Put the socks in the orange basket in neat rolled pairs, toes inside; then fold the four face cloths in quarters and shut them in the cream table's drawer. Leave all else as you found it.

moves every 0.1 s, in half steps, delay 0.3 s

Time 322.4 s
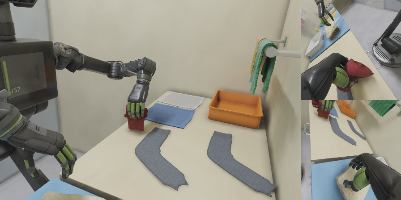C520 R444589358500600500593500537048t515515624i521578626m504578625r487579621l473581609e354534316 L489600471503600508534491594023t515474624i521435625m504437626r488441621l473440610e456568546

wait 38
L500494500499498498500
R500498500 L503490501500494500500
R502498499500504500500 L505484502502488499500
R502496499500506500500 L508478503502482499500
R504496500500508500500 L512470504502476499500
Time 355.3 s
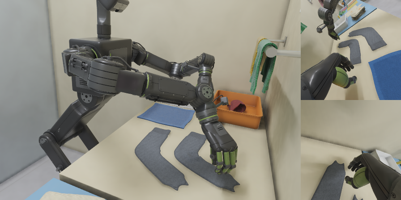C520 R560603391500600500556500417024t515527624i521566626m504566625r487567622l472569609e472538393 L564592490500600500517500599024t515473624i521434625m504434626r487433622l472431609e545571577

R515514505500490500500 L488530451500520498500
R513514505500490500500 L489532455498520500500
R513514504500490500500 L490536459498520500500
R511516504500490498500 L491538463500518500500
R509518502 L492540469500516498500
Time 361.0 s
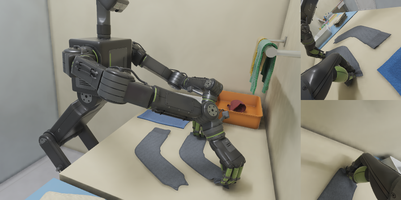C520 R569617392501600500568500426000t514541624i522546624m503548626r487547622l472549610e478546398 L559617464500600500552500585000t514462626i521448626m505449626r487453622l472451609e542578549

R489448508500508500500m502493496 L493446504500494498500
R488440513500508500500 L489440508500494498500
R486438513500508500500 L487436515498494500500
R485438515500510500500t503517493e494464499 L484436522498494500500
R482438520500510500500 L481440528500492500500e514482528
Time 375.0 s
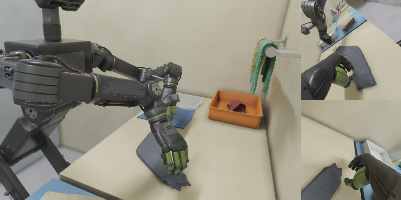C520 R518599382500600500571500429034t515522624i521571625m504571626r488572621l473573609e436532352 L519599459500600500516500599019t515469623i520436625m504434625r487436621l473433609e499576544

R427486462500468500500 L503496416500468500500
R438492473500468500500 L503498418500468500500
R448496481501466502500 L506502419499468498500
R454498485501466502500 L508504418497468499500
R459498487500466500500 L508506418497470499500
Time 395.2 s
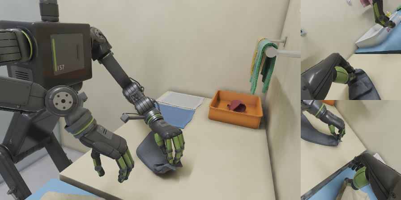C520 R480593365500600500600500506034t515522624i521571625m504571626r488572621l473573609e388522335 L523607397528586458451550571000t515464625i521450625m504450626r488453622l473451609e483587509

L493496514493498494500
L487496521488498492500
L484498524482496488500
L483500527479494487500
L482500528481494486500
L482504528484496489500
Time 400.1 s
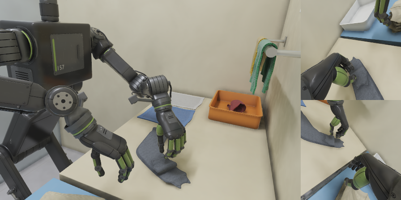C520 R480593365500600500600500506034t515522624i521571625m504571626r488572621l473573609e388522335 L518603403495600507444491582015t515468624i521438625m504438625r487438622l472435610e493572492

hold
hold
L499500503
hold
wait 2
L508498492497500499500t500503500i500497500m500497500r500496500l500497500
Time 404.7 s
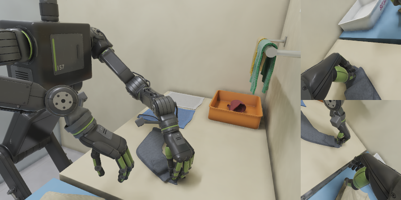C520 R480593365500600500600500506034t515522624i521571625m504571626r488572621l473573609e388522335 L526617392500600499445500584000t516462626i522448626m504449626r487453622l472451609e490573486

L498498505496500495500m500506497
L498492505490500493500
L499486507486500493500
L497480508483498490500t501479492
L497478508479498487500
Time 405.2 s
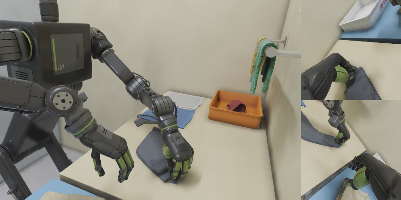C520 R480593365500600500600500506034t515522624i521571625m504571626r488572621l473573609e388522335 L526617393503600496445505584000t516460625i523447626m504450625r487454622l472451609e489574488

L495476509478500484500
L496478511478500484500
L492476512476498484500
L490476517477498486500
L487480521477498486500
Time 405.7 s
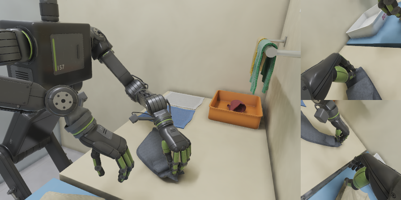C520 R480593365500600500600500506034t515522624i521571625m504571626r488572621l473573609e388522335 L525611394515596478447526581000t516460625i523446627m504451625r487454622l472451609e487581498

L486484523476498484500
L483490527476498484500
L481494530478498484500
L480498535478496484500
L478500536478496484500
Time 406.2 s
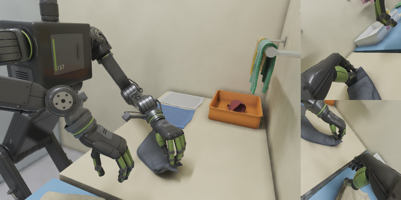C520 R480593365500600500600500506034t515522624i521571625m504571626r488572621l473573609e388522335 L522606398528586458451550571000t516459625i523446627m504450625r487454622l472451609e479590509

L477504536481498486500
L478506536484498489500
L479512533490498491500
L480518529493498494500
L484522524494498496500
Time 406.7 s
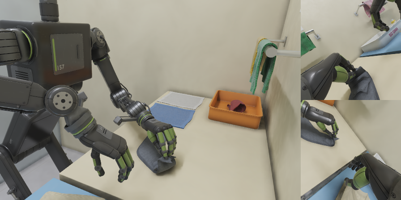C520 R480593365500600500600500506034t515522624i521571625m504571626r488572621l473573609e388522335 L518606405539574445457567560000t516459625i523446627m504450625r487454622l472451609e466597517

L488524518
L493524514
L494520511500498500500
L497512508
L497508503
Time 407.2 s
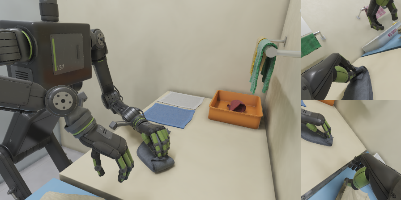C520 R480593365500600500600500506034t515522624i521571625m504571626r488572621l473573609e388522335 L513613411542569442459572556000t516459625i523446627m504450625r487454622l472451609e452602522

hold
hold
hold
L498498505508500508500
L496500506517502514500t500485494i497511496m501502498r500497500l500498501e561482519
L498500505523502518500t499496498i498502498m500495500r500492500l500493501
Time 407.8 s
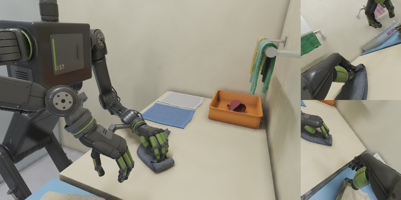C520 R480593365500600500600500506034t515522624i521571625m504571626r488572621l473573609e388522335 L513615412543569442459572556000t516459625i523446627m504450625r487454622l472451609e450602522

L497500503526500519500t499507499i499492500m500489500r500488500l501490500
L496498502529500520500t499511500i499493499m500489500r500486501l500489500
L496496502531502521500t500512500i499493498m500491500r500491500l500494499
L498496501532502523500t500509501m500496501l500494500
L500498500530500524500t500507501i500497499m500499500
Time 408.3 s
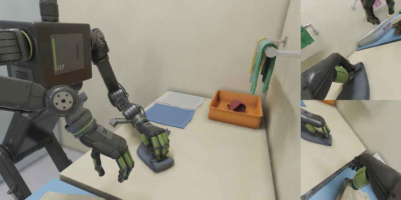C520 R480593365500600500600500506034t515522624i521571625m504571626r488572621l473573609e388522335 L512616413532584456450555567004t515461624i521441626m504443625r487444622l473443609e466597524

L498496501529500522500t500506501
L494496507529500522500m500501500e543472464
L488496516523500518500i500500501
L483496525516502511500
L482498528512502508500t500499501
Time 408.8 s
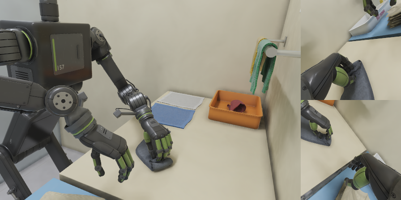C520 R480593365500600500600500506034t515522624i521571625m504571626r488572621l473573609e388522335 L511615414513597481442523578018t515470624i521436624m504437625r487437622l473435609e479590515

L484498524512500508500t500497500i500502500
L488488516510500507500
L492478512507500506500
L493468510506500504500i501502501
L495466509505500502500i500501500
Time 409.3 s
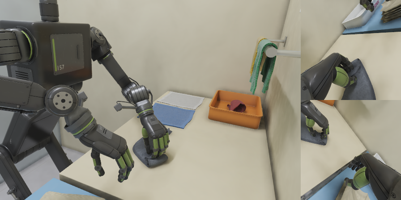C520 R480593365500600500600500506034t515522624i521571625m504571626r488572621l473573609e388522335 L507615420503600495441506580018t515470625i521436625m504438625r487437622l473435609e482588515

L497472503504500505500
L502478499504502505500
L506482493506502504500
L507486490
L509486485503502503500
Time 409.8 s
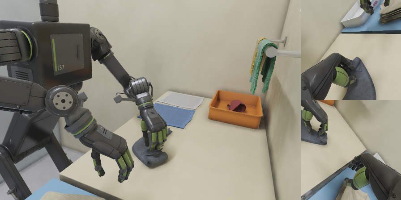C520 R480593365500600500600500506034t515522624i521571625m504571626r488572621l473573609e388522335 L506608422500600500441500581016t515469624i521438625m504438625r487437622l473435609e484586513

L512488484506502504500
L516488478506502504500
L517490475504502505500
L519490470503502503500
L524492465503502503500
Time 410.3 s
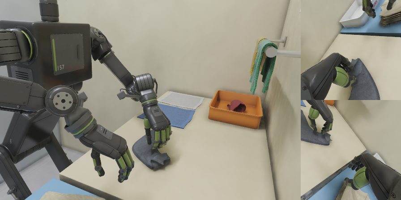C520 R480593365500600500600500506034t515522624i521571625m504571626r488572621l473573609e388522335 L508605418496600505442494581016t515469624i521438625m504438625r487437622l473435609e488582506

L526494460505502502500
L524494461505500502500
L516496476
hold
hold
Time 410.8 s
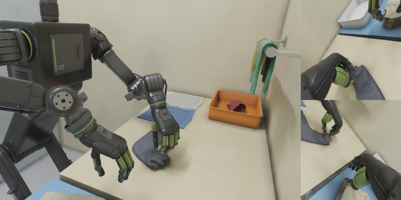C520 R480593365500600500600500506034t515522624i521571625m504571626r488572621l473573609e388522335 L515603408493599511444487582016t515469624i521438625m504438625r487437622l473435609e491575493

hold
hold
hold
L497502503501502502500t500508500i500491500m500491500r500491500l500491500
L495508504
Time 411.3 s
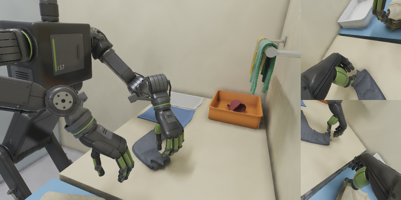C520 R480593365500600500600500506034t515522624i521571625m504571626r488572621l473573609e388522335 L517603406493599511444487582016t515469624i521438625m504438625r487437622l473435609e491574492

L496514506t500507500m500493500
L497520508500502500500
L496522506503502501500i500499500
L497522503
L498520501
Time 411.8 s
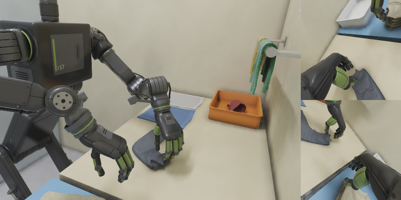C520 R480593365500600500600500506034t515522624i521571625m504571626r488572621l473573609e388522335 L516606407492599512445486582033t515477624i521429625m504429625r487428622l473427609e490576493

L499520503
L499516503
L499512503
hold
L499500503
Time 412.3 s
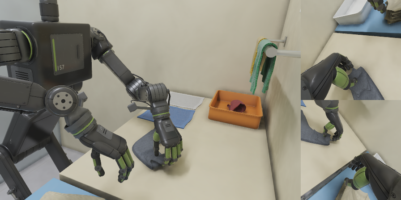C520 R480593365500600500600500506034t515522624i521571625m504571626r488572621l473573609e388522335 L516612407491599513445484582034t515478624i521429625m504429625r487428622l473427609e489577493

hold
L499498503
hold
L499504503
L499510503
L499512503
L499510503
L498506501
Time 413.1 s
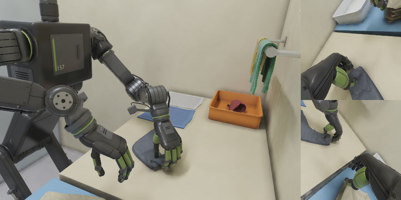C520 R480593365500600500600500506034t515522624i521571625m504571626r488572621l473573609e388522335 L516614407491599513445484582034t515478624i521429625m504429625r487428622l473427609e488578493

hold
L499498503
hold
hold
hold
